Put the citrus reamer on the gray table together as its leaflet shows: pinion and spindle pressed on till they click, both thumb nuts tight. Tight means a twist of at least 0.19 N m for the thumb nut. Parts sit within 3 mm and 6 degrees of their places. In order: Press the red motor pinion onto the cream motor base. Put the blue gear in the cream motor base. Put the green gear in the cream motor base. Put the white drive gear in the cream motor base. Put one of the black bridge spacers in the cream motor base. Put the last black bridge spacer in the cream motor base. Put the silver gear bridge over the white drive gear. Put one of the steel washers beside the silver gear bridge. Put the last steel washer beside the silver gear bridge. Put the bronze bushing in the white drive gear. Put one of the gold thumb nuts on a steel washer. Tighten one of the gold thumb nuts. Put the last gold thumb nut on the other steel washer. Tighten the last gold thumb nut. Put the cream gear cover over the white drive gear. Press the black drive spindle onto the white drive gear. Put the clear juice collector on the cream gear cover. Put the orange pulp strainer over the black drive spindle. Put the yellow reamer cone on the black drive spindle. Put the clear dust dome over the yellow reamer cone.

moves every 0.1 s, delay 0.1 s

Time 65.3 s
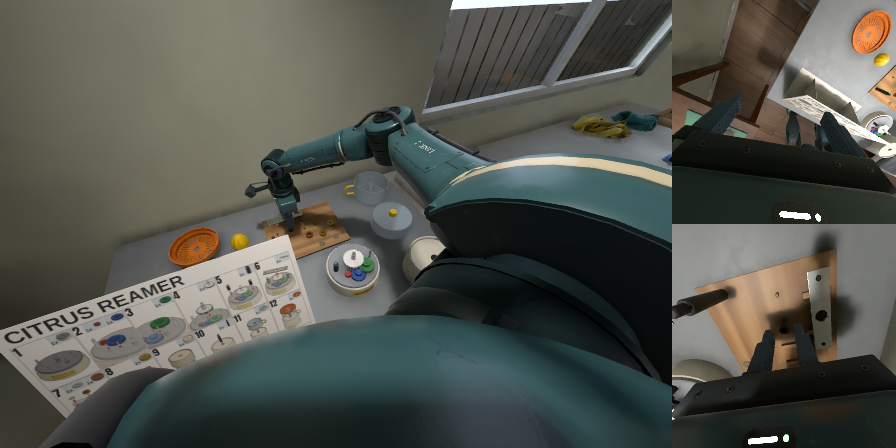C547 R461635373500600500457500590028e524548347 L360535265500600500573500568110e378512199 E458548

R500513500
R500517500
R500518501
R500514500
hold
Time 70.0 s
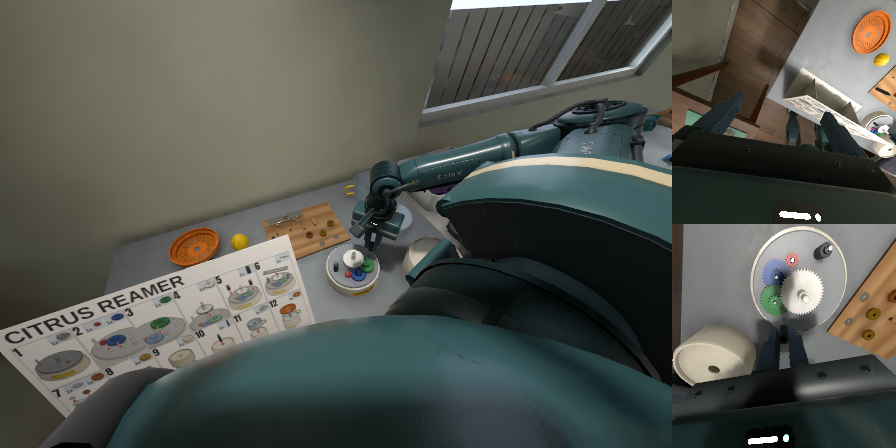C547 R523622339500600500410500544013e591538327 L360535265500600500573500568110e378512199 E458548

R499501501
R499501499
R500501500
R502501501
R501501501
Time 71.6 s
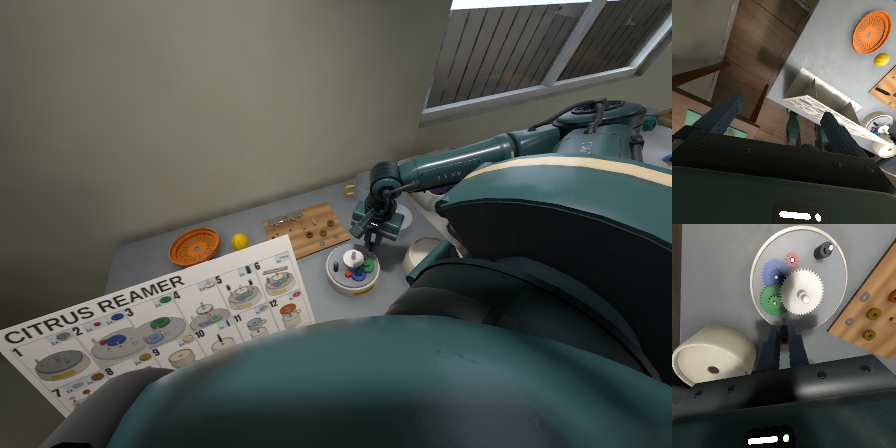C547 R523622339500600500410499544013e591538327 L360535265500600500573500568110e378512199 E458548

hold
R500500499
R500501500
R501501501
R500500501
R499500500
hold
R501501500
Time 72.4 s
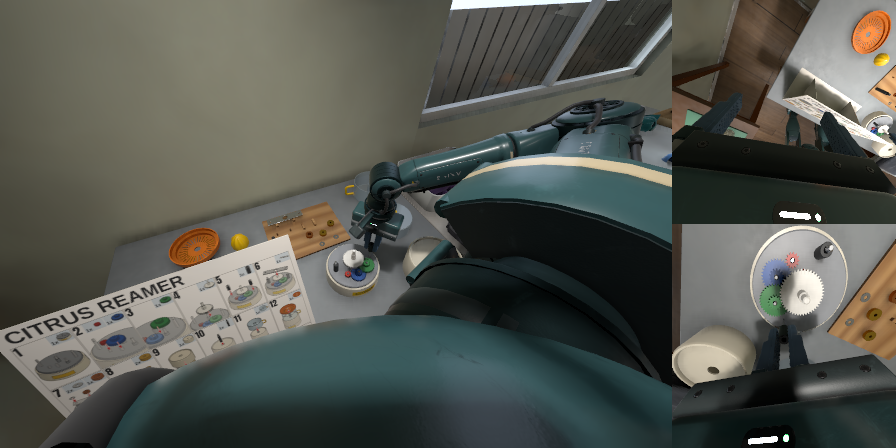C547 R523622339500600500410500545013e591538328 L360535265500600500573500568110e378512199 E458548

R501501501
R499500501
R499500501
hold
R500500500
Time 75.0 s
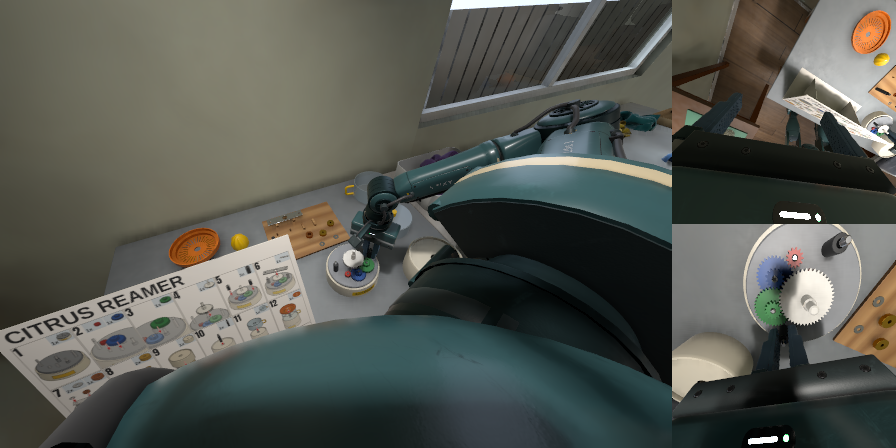C547 R523631339500600500410500544013e588539331 L360535265500600500573500568110e378512199 E458548

R500500500500500500500
hold
hold
hold
R500500501500500500515
R500500501500500500507
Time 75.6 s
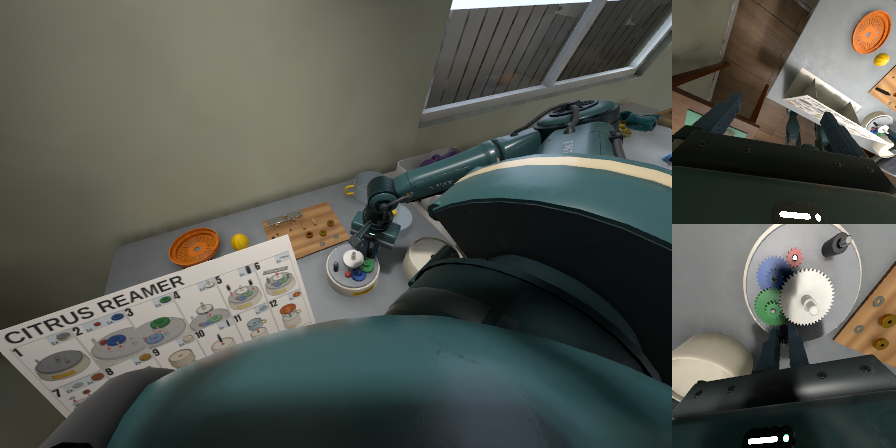C547 R523631339500600500410500544018e588539330 L360535265500600500573500568110e378512199 E458548

hold
hold
R500500499
hold
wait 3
R500492500500500501500e507504494
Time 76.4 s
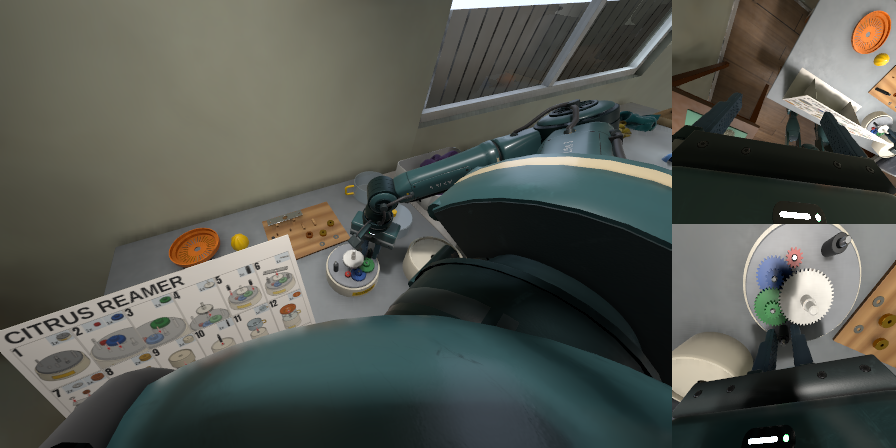C547 R523631339500600500410500544020e588539330 L360535265500600500573500568110e378512199 E458548

R500482500
R500474500
R498472502500501500522
R491477506500503500500
R482483512500505500500
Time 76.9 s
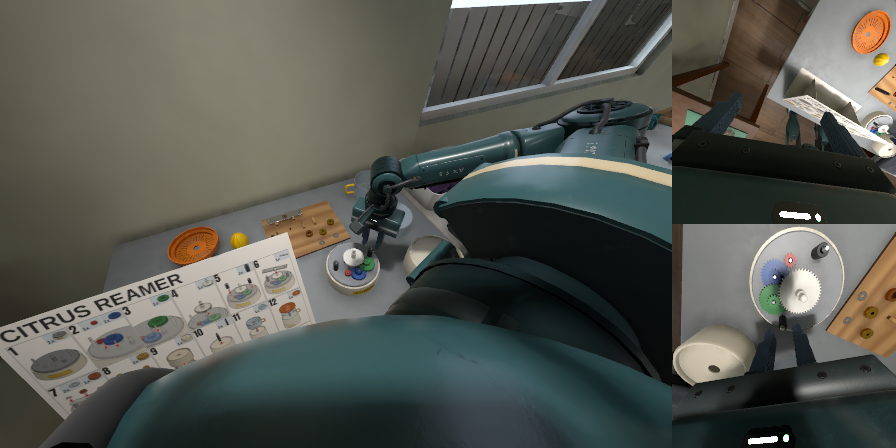C547 R521617340499600500411499546033e591538327 L360534265500600500573500568110e379512200 E458548

R471490520500508500500
R462495526500511500500
R457499529500512500500
R456502530499512500500e453498528
R455505530499512500500
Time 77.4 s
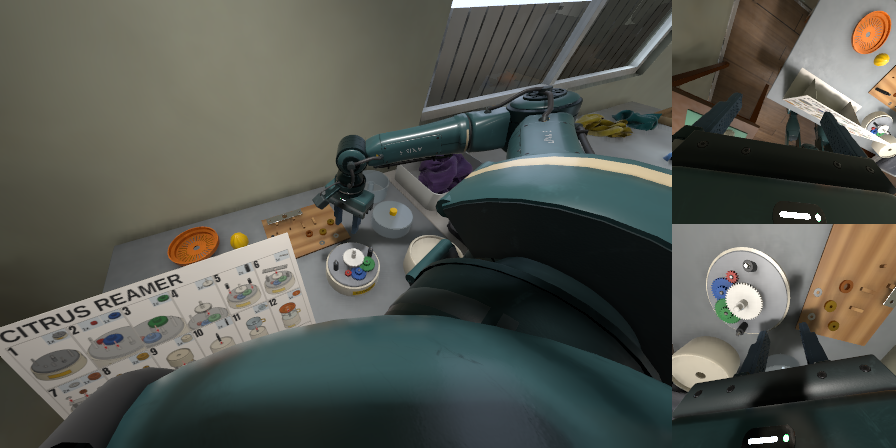C547 R501615354500600500422500563042e572537341 L360534265500600500573500568110e379512200 E458548

R456507530500512500500
R456511530500513501500
R456512530500513501500
R456514529500512501500
R457516529501512500500
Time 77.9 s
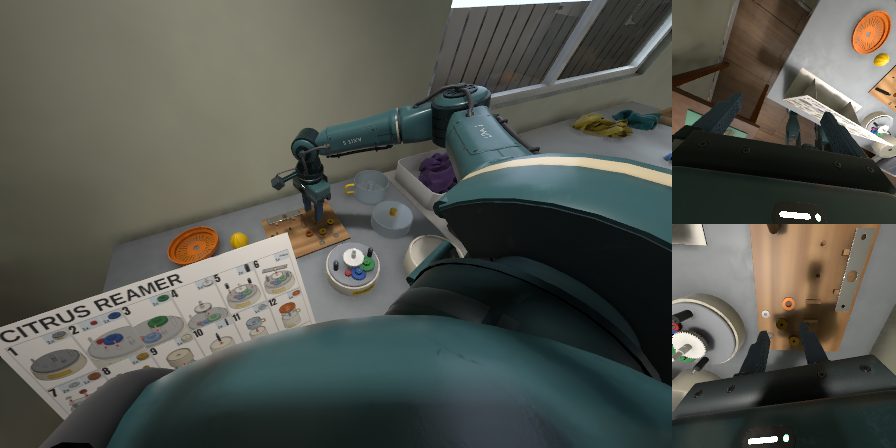C547 R477620370499600499438500579042e545541349 L360534265500600500573500568110e379512200 E458548

R458519529501512500500
R459522528500511501500
R463524526500510501500
R469526522501509500500
R480524515501506500500
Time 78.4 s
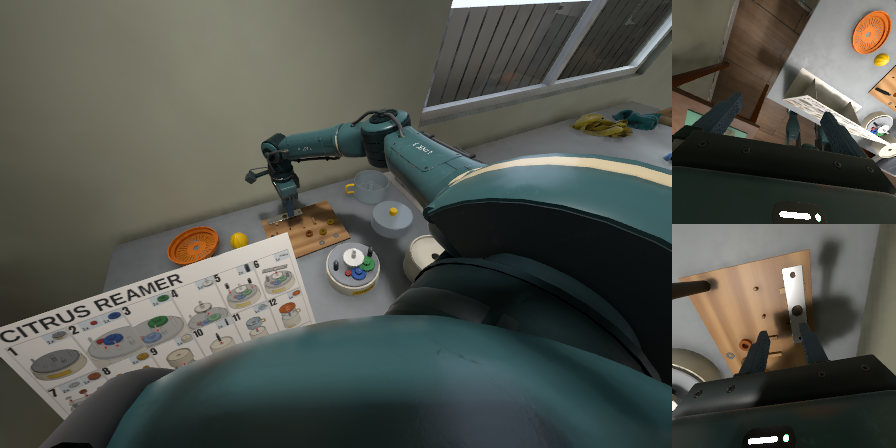C547 R457631384499600499456500590042e516551345 L360534265500600500573500568110e379512200 E458548

R490520508
R498512504501501500500
hold
hold
hold
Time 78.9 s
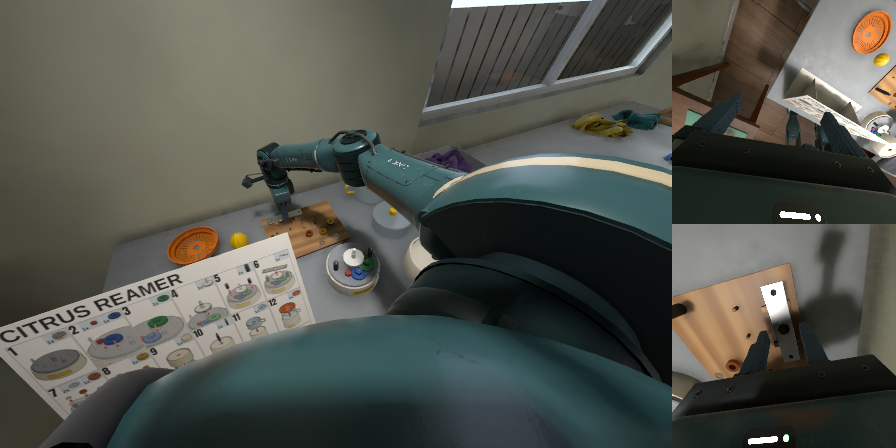C547 R454637386500600500458500591042e509555341 L360534265500600500573500568110e379512200 E458548

hold
R500508500500499500500
R500514500500498500500
R500512500
R500505500
hold
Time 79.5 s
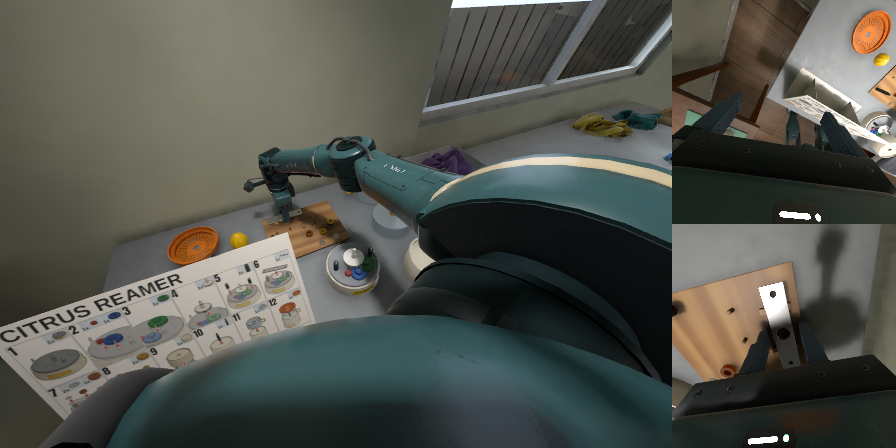C547 R454641386500600500457500590042e507558340 L360534265500600500573500568110e379512200 E458548

hold
R501500501500500500460
R501500501500500500460
R500500500500500500461
hold
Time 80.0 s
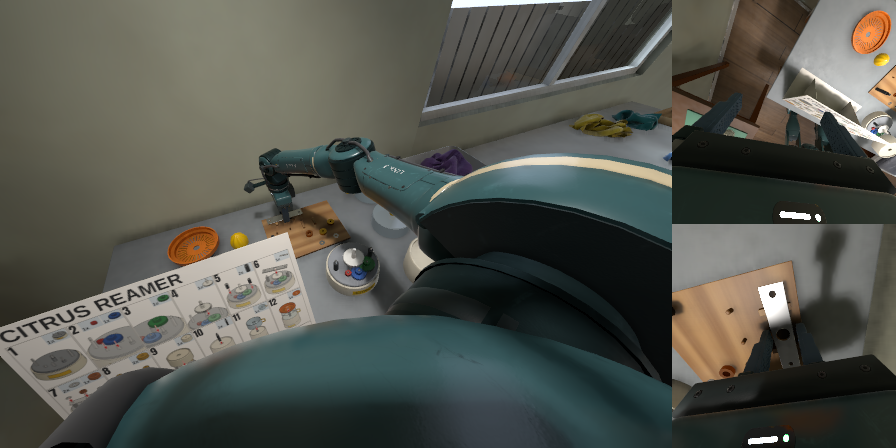C547 R455641386500600500456500590030e507558340 L360534265500600500573500568110e379512200 E458548

hold
hold
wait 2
R501491500
R502483498
R508476493
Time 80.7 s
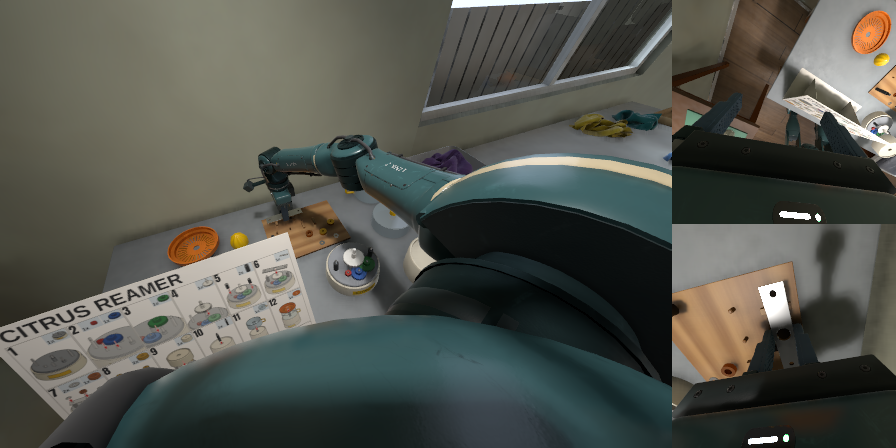C547 R455638386499600500456499590027e510556342 L360534265500600500573500568110e379512200 E458548

R515474486e535475517
R525473479
R531473472
R535475468499501499500
R536477467
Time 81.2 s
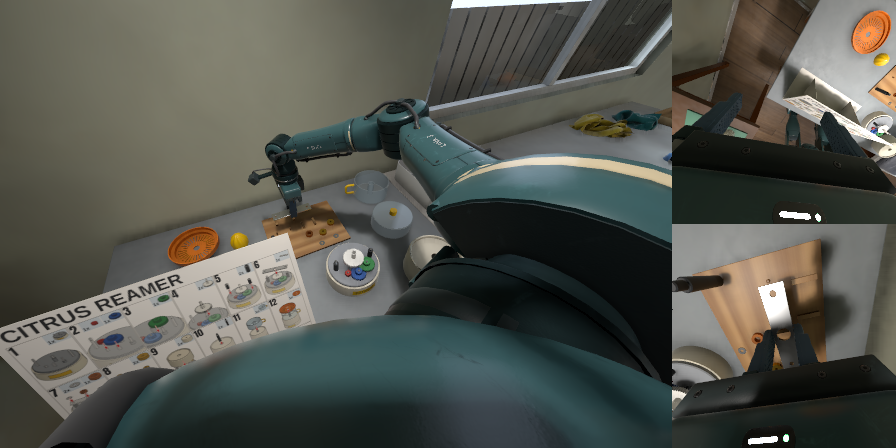C547 R466625375499600501457499590027e529545348 L360534265500600500573500568110e379512200 E458548

R536479467
R537481467
R538483466500501499500
R538485465
R539487465
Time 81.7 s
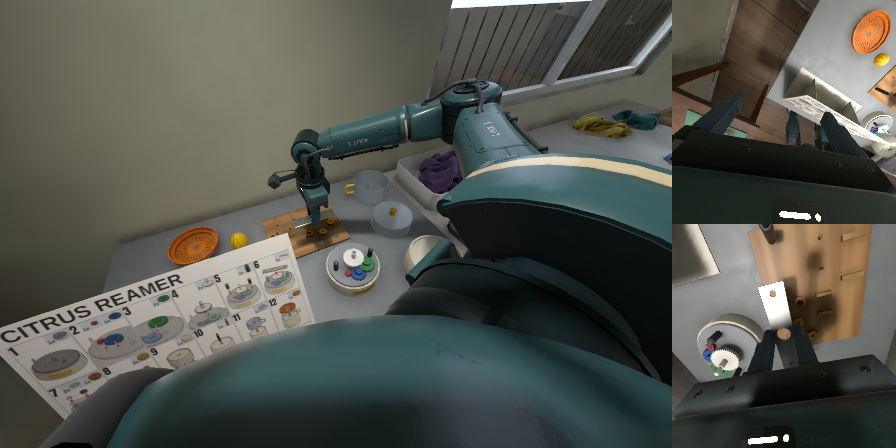C547 R487614355500600501458499591027e559537346 L360534265500600500573500568110e379512200 E458548

R539489465499501499500
R538492465
R537496467
R532501471
R525506477
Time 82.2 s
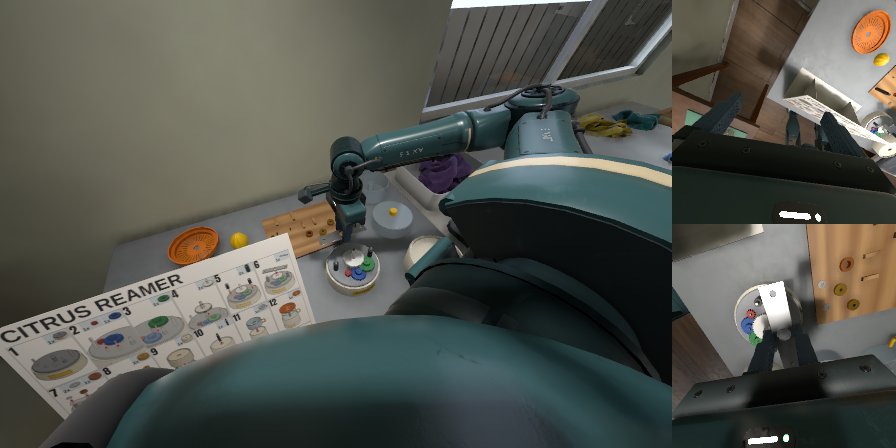C547 R506611338500600500459500591027e579537337 L360534265500600500573500568110e379512200 E458548

R515511486
R507513494500501500500
R502508498
hold
hold
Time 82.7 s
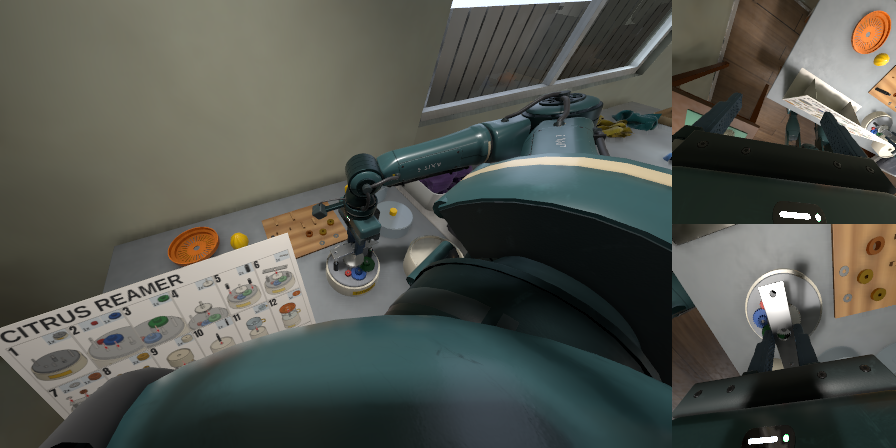C547 R511615334500600500460500591027e582538335 L360534265500600500573500568110e379512200 E458548

R500500500
R500502500
R500505500
R500506501
R500506501
R500505500
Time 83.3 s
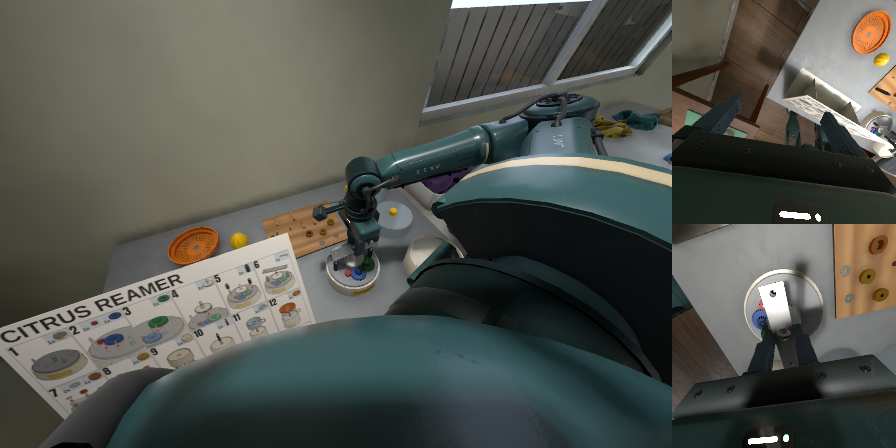C547 R511617334500600500460500591027e582539335 L360534265500600500573500568110e379512200 E458548

R500505500500501500500
R500505500
R500506500
R500506500
R500506500
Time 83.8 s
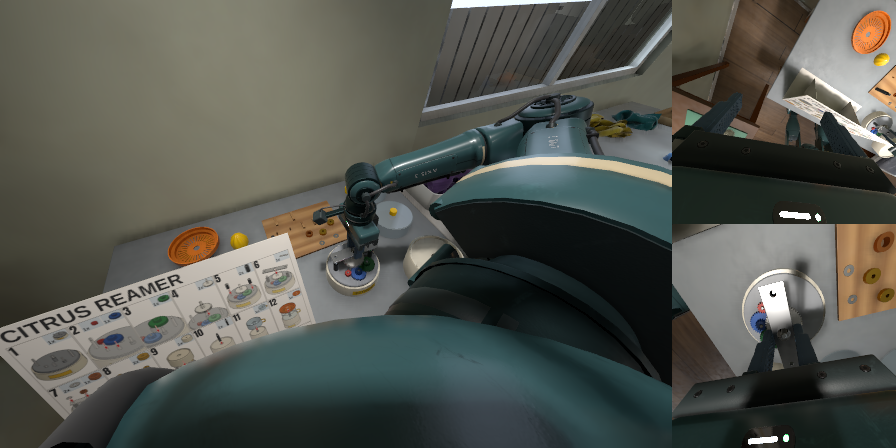C547 R511620334500600500460500592027e581539335 L360534265500600500573500568110e379512200 E458548

R500505500
R500505500
R500505500
R500506500
R500506500
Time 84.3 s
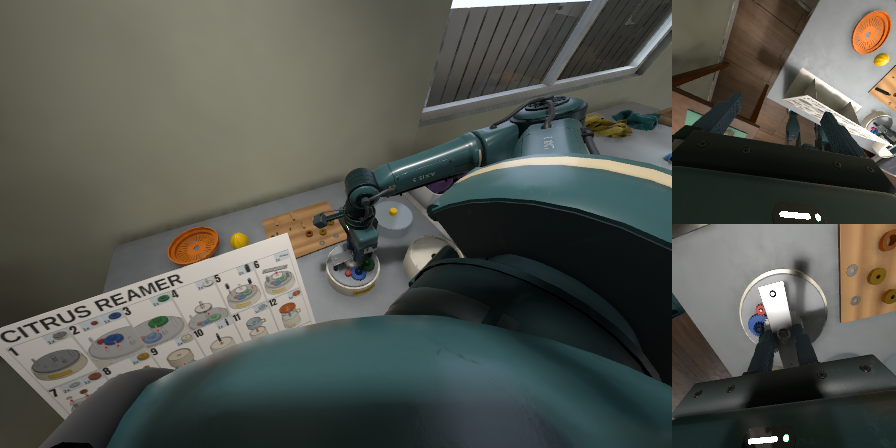C547 R511623334500600500460500592027e580540336 L360534265500600500573500568110e379512200 E458548

R500505500
R499505500
R499505500
R500503500
hold
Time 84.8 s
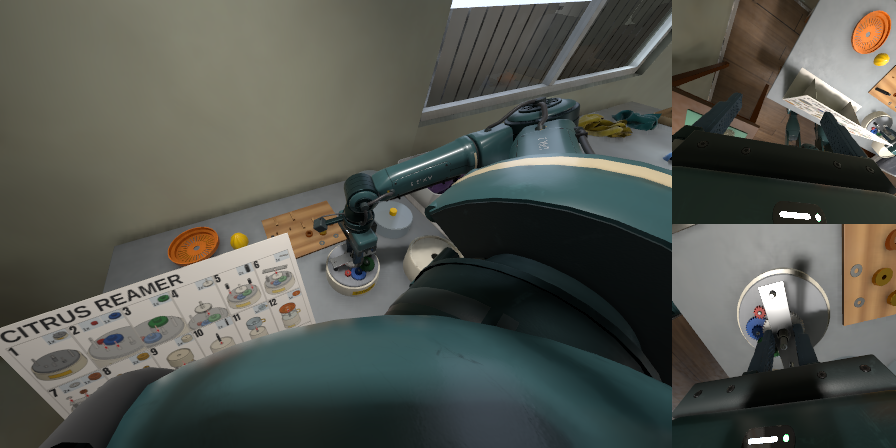C547 R511626334500600500460500592027e579541337 L360534265500600500573500568110e379512200 E458548

R500501500
hold
R500501500500500500514
R500501500500500500509
hold
hold
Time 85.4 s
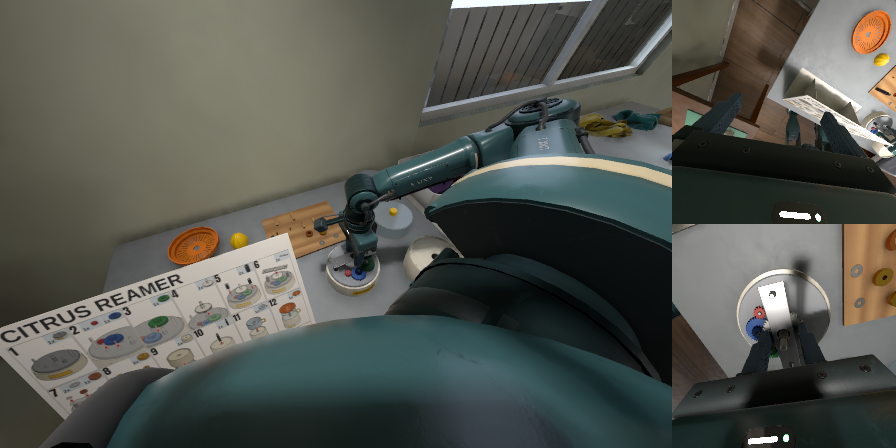C547 R511626334500600500460500592036e580541336 L360534265500600500573500568110e379512200 E458548

hold
hold
R500491500
R500480500
R500471500
R500469500500500499492
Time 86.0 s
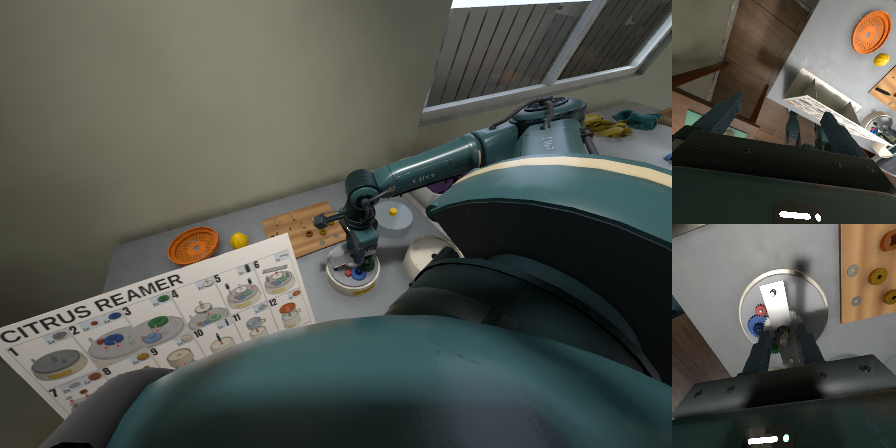C547 R511620334500600500460500592036e582539335 L360534265500600500573500568110e379512200 E458548

R499475504500503499500
R497485510500507500500
R493498520500514500500
R490509528499521500500
R487519535499526500500
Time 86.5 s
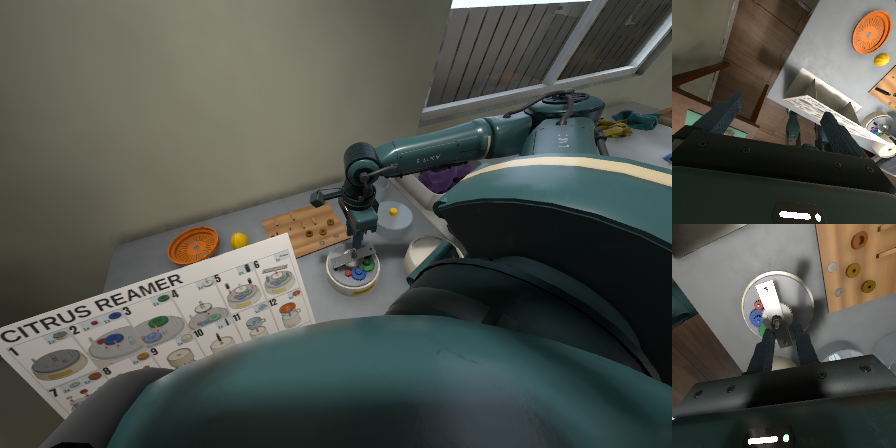C547 R509612340500600500475500597028e580538336 L360534265500600500573500568110e379512200 E458548

R486527539500529500500
R486533539500529500500
R487536538500528500500e473510513
R489537533501524500500e472509512
R491536526501520500500
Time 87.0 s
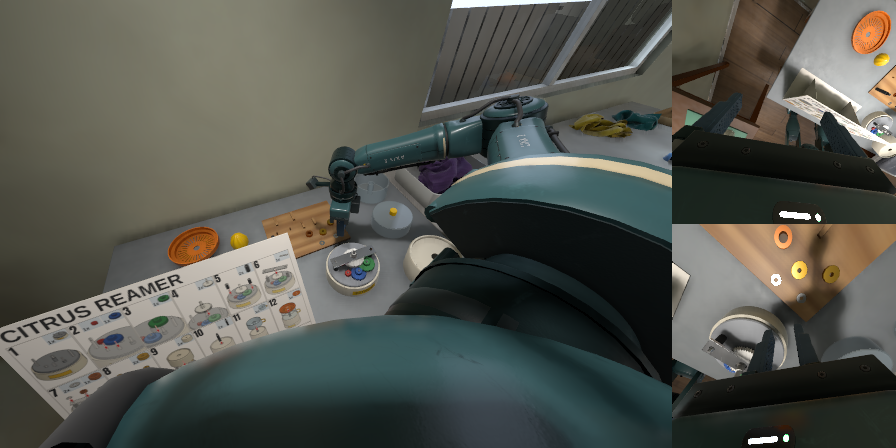C547 R502628360501600499526501597028e566543343 L360534265500600500573500568110e379512200 E458548

R494530517501513500500
R497522509501506501500
R499512503
R500504500500500500500
hold
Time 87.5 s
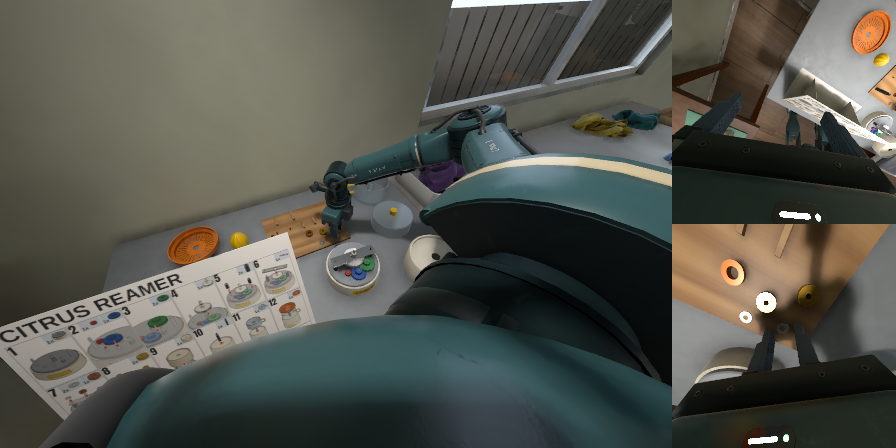C547 R500640366500600500541500591028e560547345 L360534265500600500573500568110e379511200 E458548

hold
hold
R499501500
R498503500501501500500
R499504499
R500504499
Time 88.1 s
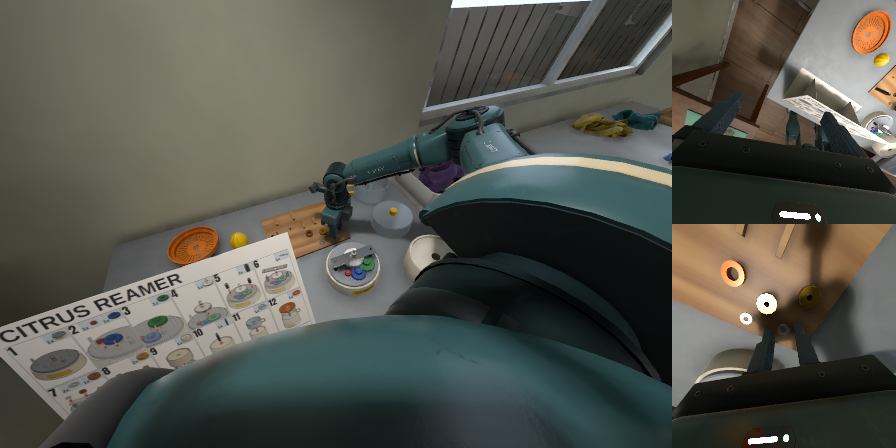C547 R499640366500600500542499591028e560547345 L360534265500600500573500568110e379511200 E458548

R500505500
R500505500
R500505500
R500504500
hold
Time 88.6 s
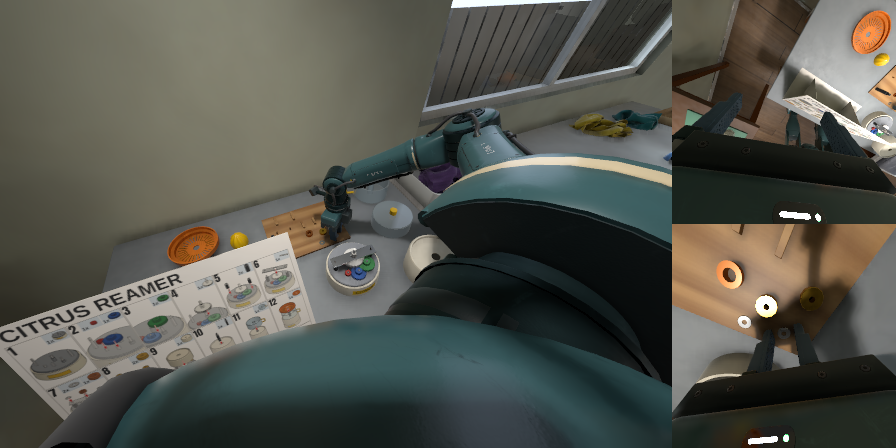C547 R499643366500600501542499591028e559548345 L360534265500600500573500568110e379512200 E458548

R500500500
hold
hold
hold
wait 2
R500500500500500501497
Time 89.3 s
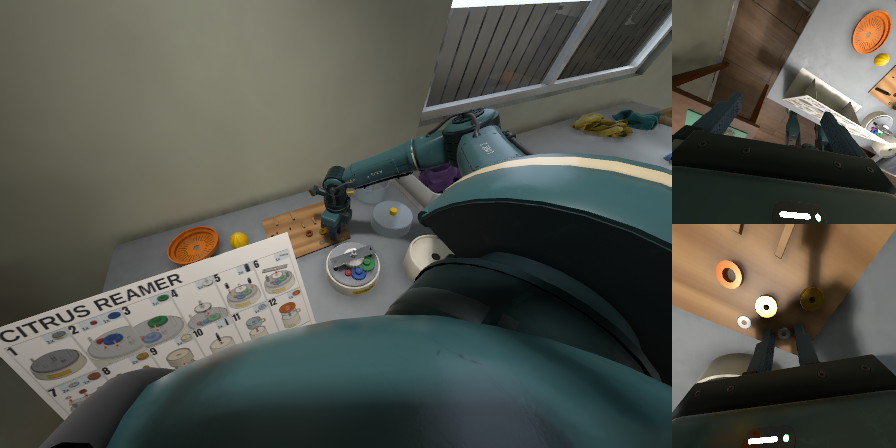C547 R499643366500600501542499591028e559548345 L360534265500600500573500568110e379511200 E458548

hold
R500500500500500500497
hold
R500500500500500500497
hold
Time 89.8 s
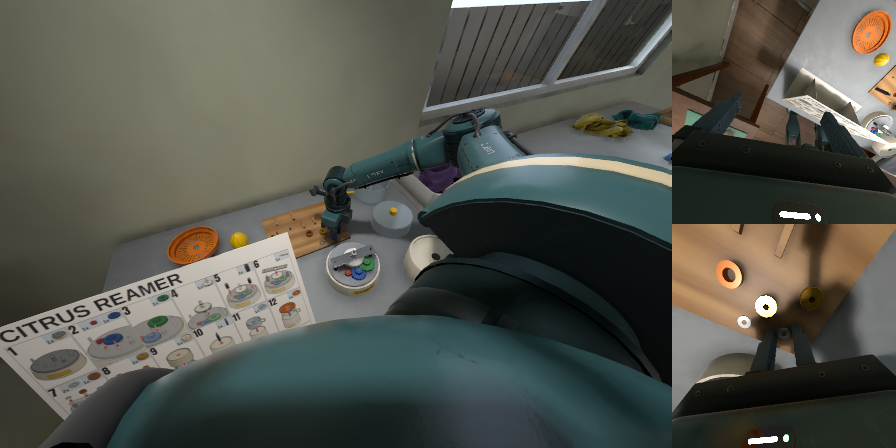C547 R499643366500600501542500591020e559548345 L360534265500600500573500568110e379511200 E458548

R500500500500500500497
hold
R500500500500500500497
hold
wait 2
R500493500500500500491
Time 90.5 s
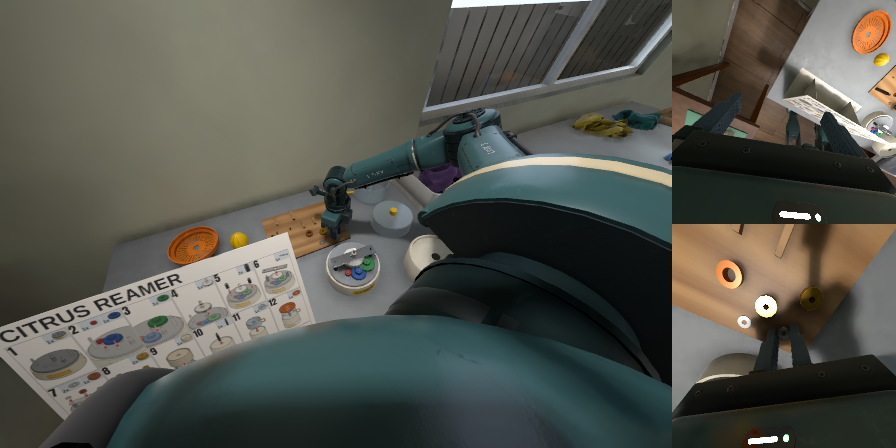C547 R499643366500600501542500591017e560548345 L360534265500600500573500568110e379511200 E458548

R500485498500500500491
R500479491500500500492
R500476483
R500473474
R500472466
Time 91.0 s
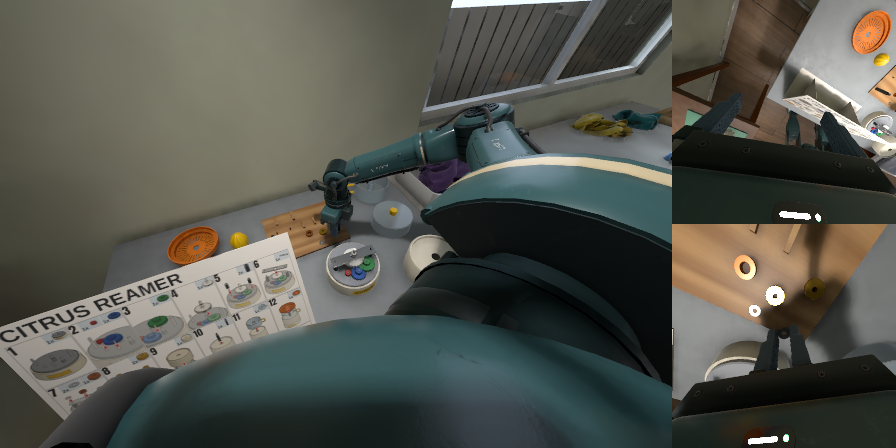C547 R499633361500600501542499591017e565544344 L360534265500600500573500568110e379511200 E458548

R500473461499501499500
R500475459
R500478458500501500500
R500482459500501500500
R500489465
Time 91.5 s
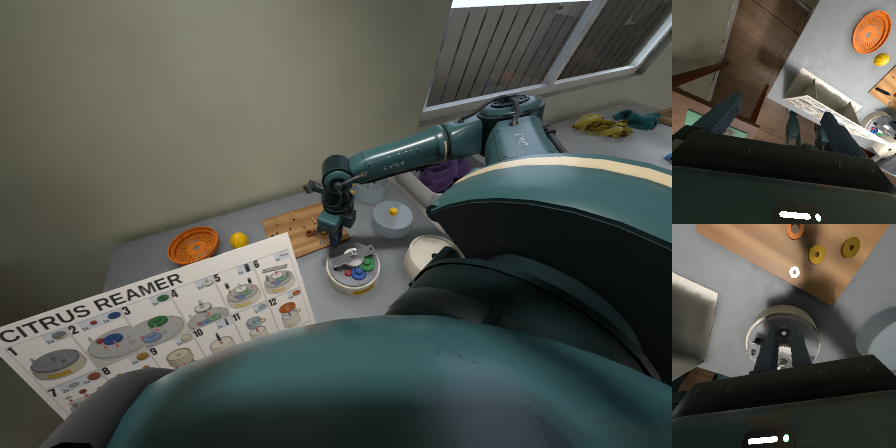C547 R499620342499600501543499590017e570541342 L360534265500600500573500568110e379511200 E458548

R499495472499501499500
R499502482
R500507490
R500506495
hold
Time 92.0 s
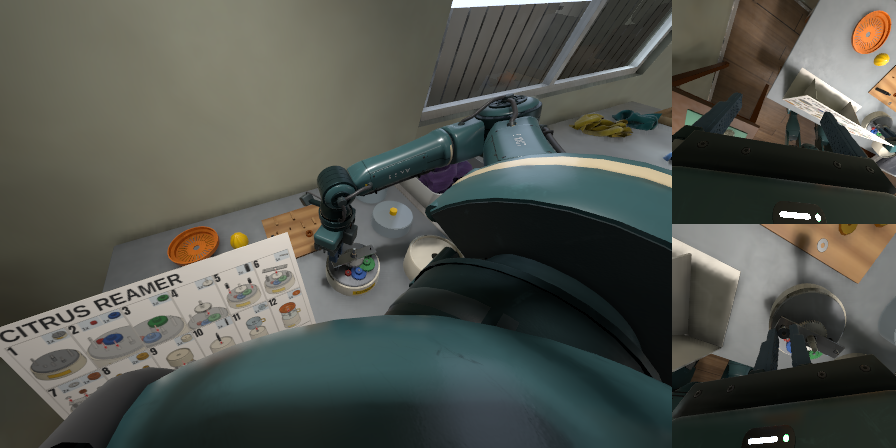C547 R499619329500600500545500590017e569542342 L360534265500600500573500568110e379511200 E458548

hold
hold
R501501501
R501503501500500501500
R501504501
R501505500
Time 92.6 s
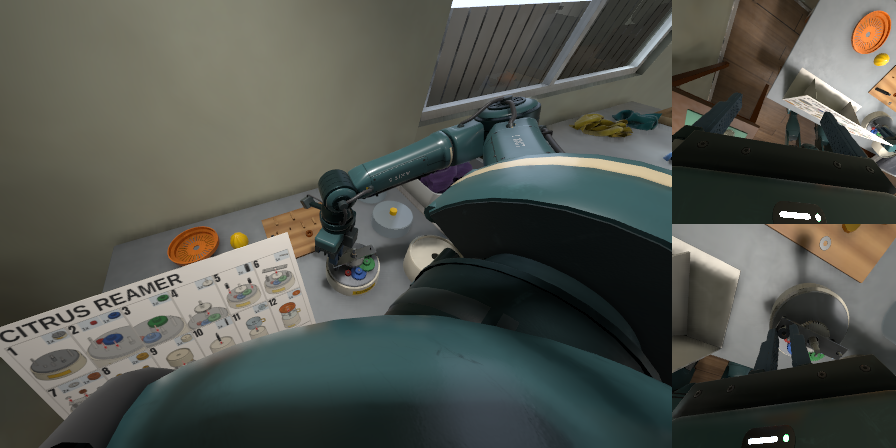C547 R499620329499600500544500590017e569542342 L360534265500600500573500568110e379511200 E458548

R500505500
R500505500
R500504500
R500504500
R500505500
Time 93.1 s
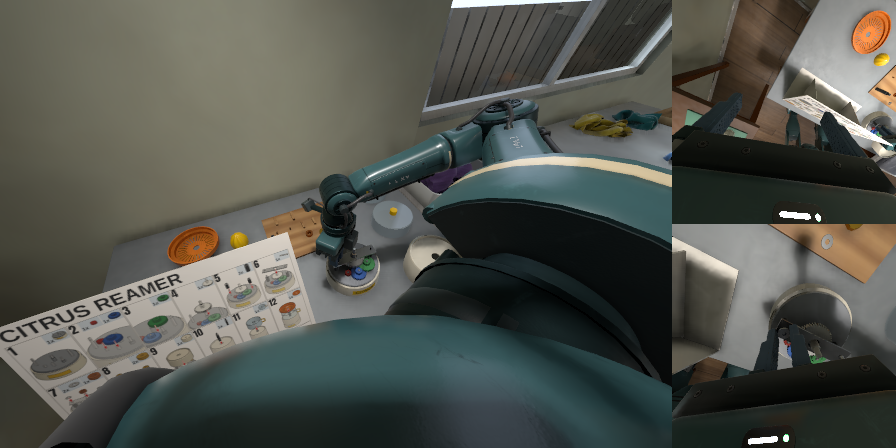C547 R499622329499600500544500590017e569543342 L360534265500600500573500568110e379512200 E458548

R500505500
R500504501
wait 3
R500500500
hold
hold
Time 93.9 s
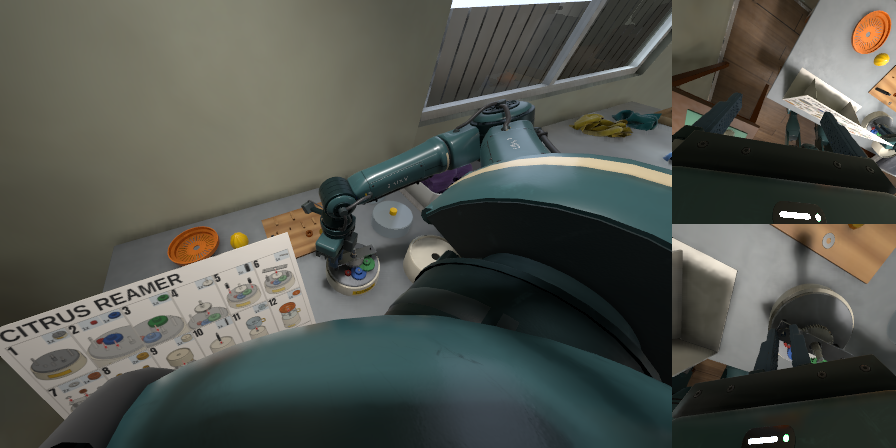C547 R499624329500600500544500590017e568544342 L360534265500600500573500568110e379512200 E458548

hold
R500500501500500500515
R500500501500500500506
hold
hold
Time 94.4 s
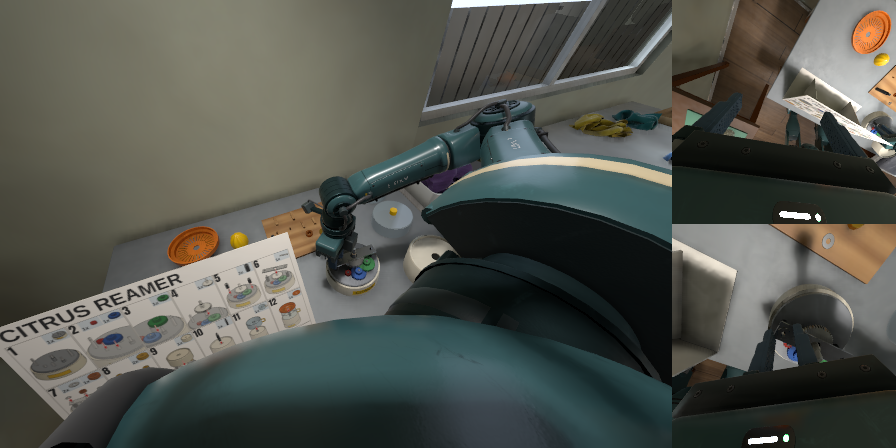C547 R499624329499600500544500590023e568544342 L360534265500600500573500568110e379511200 E458548

hold
hold
R500493499
R500486500500501500505
R499485504500503500500
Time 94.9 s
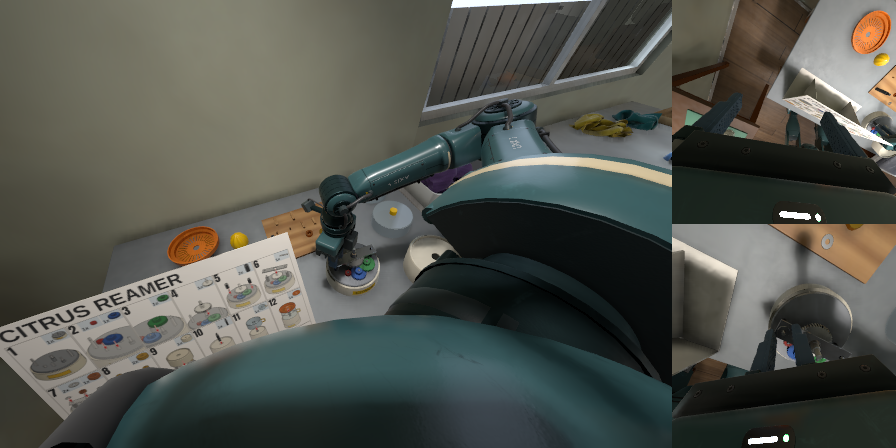C547 R499621329499600500545500589023e569543342 L360534265500600500573500568110e379511200 E458548

R497490509500505500500
R493499518500508500500
R490507527500512500500
R488514533499516500500
R486519536500518500500
